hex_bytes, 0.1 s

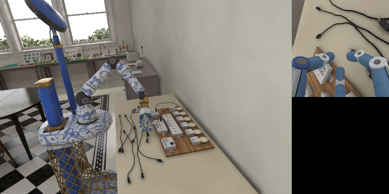R -55 664 1068, 3 66 -75, -2 75 66, 27, tips 0 -21 146, 19 11 147, -19 11 146. Base. Camera 750, -3 38 93, 100 9 0

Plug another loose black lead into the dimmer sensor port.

7E989C7EF808828825CFC800800800800800800800800800800800800
